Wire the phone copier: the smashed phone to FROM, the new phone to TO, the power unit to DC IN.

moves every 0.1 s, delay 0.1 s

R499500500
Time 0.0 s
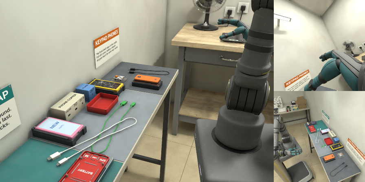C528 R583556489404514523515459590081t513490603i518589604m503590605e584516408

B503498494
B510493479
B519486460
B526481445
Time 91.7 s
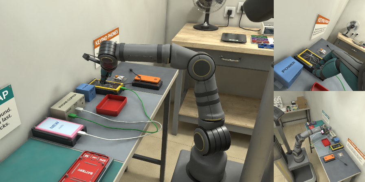C528 R467611484467593512532499595002t513529605i513549606m505538553e554574441

R492531488500501501500
R496521496
R498513499
hold
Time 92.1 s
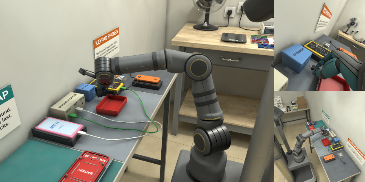C528 R464621479466593513534499594002t513529605i513549606m505538553e552576443

hold
R500500501
hold
hold
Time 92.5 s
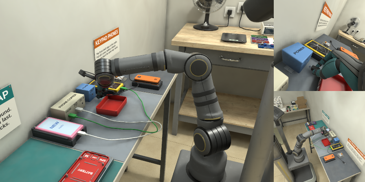C528 R464623479466593513534499594002t514529605i513549606m505538553e552576443

hold
hold
hold
hold
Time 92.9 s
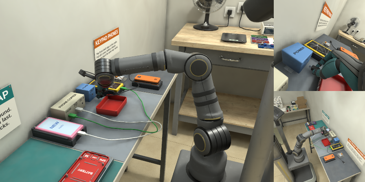C528 R464623479466593513534499594002t514529605i513549606m505538553e552576443

R500500501501500504500
R501500500503500509500
R502500500505500514500
R503500500505500516500
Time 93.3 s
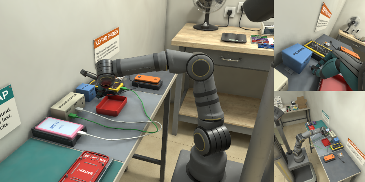C528 R464623479462592514534500594002t514529605i513549606m505538553e553575442

R503501500505501516500
R502501500504500514500
R501501500503500509500
hold
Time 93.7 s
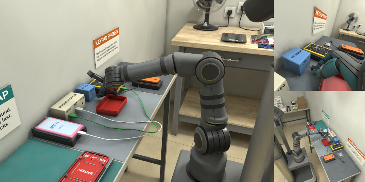C528 R464623479445581520534500594002t514529605i513549606m505538553e558572431

Rt500510497i502489496
hold
hold
hold
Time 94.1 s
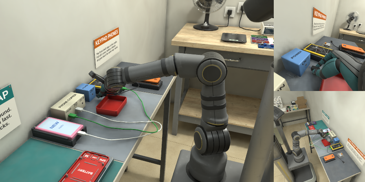C528 R464623479443580520534500594002t514529605i513548606m505538553e559572429

hold
hold
hold
R500501500502500506500
R501501500504499511500
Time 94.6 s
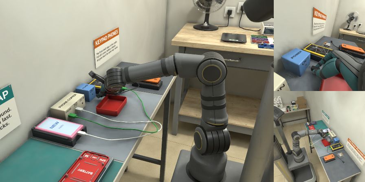C528 R464623479443580520534500594002t514529605i514548606m505538553e559572429

R502501499506499516500e508500469
R502501500506499515500
R501501499504499511500
hold
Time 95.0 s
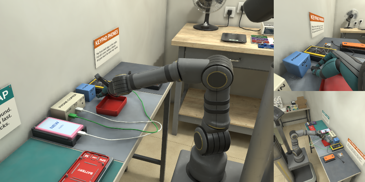C528 R464623479432569524533500594002t514529605i514548606m505538553e561571420

hold
hold
hold
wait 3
R500501502502500507500
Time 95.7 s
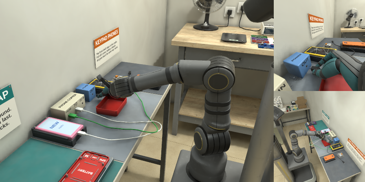C528 R464623479429565525533500595002t514529605i514548606m505538553e562572418

R500502503504499514500
R500500502505499517500e495507465
R499502502503499513500e486512455
R497503503
